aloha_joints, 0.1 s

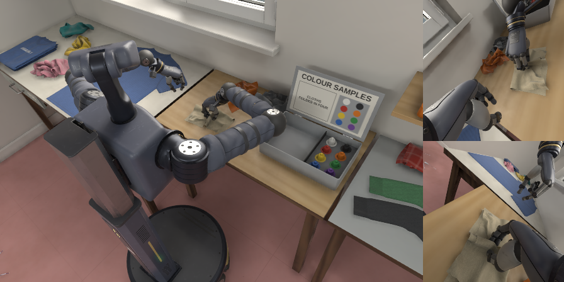R joints 78 19 -97 87 99 -45 -32, 491 67 16, 0 1 -100, -2 100 1, 16, tips 16 36 121, 22 67 124, 6 67 123, -9 40 62, -21 39 56. L joints 58 72 -61 114 82 -54 -1, 499 272 102, 1 -1 -100, -76 65 -2, 9, tips 15 -30 124, 15 -64 125, 6 -44 74, -10 -40 66, -21 -39 59. Torso joints 600. Base. Camera -259 -649 1006, 47 47 -75, 61 -79 -11
[1.010, 1.262, -1.063, 1.994, 1.425, -0.947, -0.019, 0.09, 0.015, -0.030, 0.124, 0.015, -0.064, 0.125, 0.006, -0.044, 0.074, -0.010, -0.040, 0.066, -0.021, -0.039, 0.059, 1.366, 0.337, -1.691, 1.511, 1.719, -0.783, -0.555, 0.16, 0.016, 0.036, 0.121, 0.022, 0.067, 0.124, 0.006, 0.067, 0.123, -0.009, 0.040, 0.062, -0.021, 0.039, 0.056, 0.600, 0.000, 0.000, 0.000]

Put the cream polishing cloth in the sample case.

[1.010, 1.262, -1.063, 1.994, 1.425, -0.947, -0.019, 0.09, 0.015, -0.030, 0.124, 0.015, -0.064, 0.125, 0.006, -0.044, 0.074, -0.010, -0.040, 0.066, -0.021, -0.039, 0.059, 1.366, 0.337, -1.691, 1.511, 1.719, -0.782, -0.555, 0.20, 0.016, 0.031, 0.123, 0.023, 0.067, 0.124, 0.006, 0.067, 0.124, -0.009, 0.040, 0.060, -0.020, 0.039, 0.054, 0.600, 0.000, 0.000, -0.001]
